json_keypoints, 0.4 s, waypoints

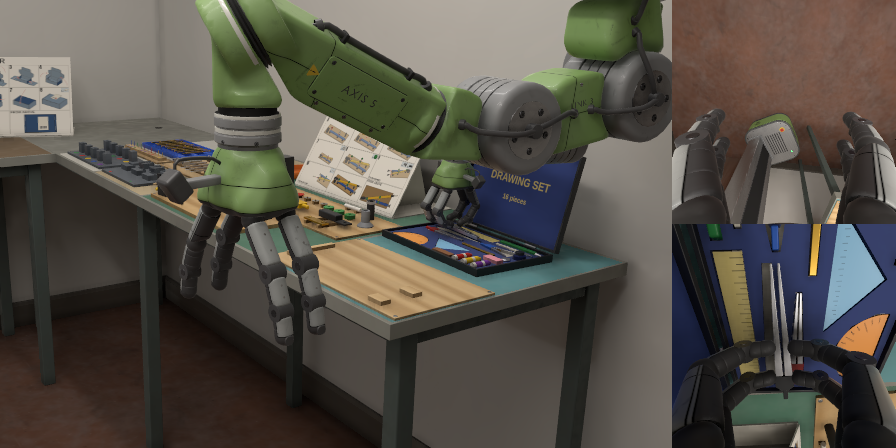R 442 -527 20, 7 -4 -100, 55 84 0, 11, tips 19 -15 130, 18 12 130, -18 16 130, -18 -17 131. L 320 530 217, 0 0 -100, 92 -38 0, 126, tips 18 74 147, 18 -74 147, -18 -74 147, -18 74 147. Base. Camera -54 1159 495, 40 -88 -26, -91 -42 3
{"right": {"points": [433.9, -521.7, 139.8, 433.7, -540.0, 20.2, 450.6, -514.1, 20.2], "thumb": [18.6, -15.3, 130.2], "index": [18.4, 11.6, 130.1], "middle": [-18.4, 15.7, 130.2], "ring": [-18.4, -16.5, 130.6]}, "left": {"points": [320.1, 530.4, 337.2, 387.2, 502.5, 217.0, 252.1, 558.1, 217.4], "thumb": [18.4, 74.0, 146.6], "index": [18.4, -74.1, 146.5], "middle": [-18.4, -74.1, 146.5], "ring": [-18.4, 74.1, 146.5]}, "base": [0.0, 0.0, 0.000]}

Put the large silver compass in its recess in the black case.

{"right": {"points": [432.7, -524.4, 138.3, 435.1, -538.2, 18.7, 446.3, -521.6, 18.7], "thumb": [18.6, -14.0, 129.4], "index": [18.4, 8.8, 128.4], "middle": [-18.4, 11.9, 128.3], "ring": [-18.4, -12.9, 129.3]}, "left": {"points": [320.0, 530.7, 337.2, 387.1, 502.6, 217.0, 252.0, 558.2, 217.4]}, "base": [0.0, 0.2, 0.000]}
